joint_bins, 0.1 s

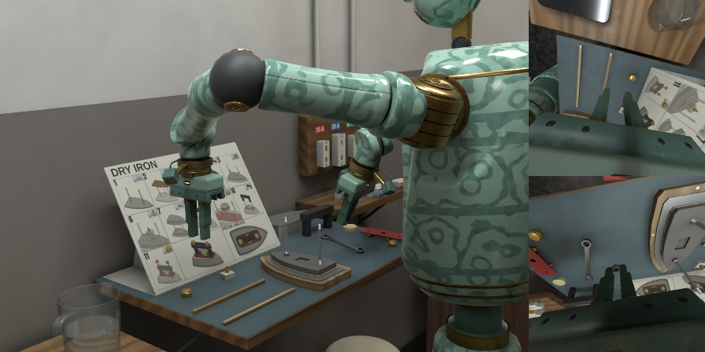R joints 81 28 -102 135 88 -119 -24, 339 -92 103, 37 -5 -93, 11 99 -1, 12. L joints 115 45 -127 95 -99 79 -80, 496 282 152, -1 0 -100, 98 -18 -1, 24. Torso joints 374. Base. Camera -249 1285 525, 49 -84 -21, -87 -50 -3

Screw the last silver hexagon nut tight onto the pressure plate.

127 125 136 126 124 141 84 20 128 128 128 128 128 128 128 56 128 128 128 128
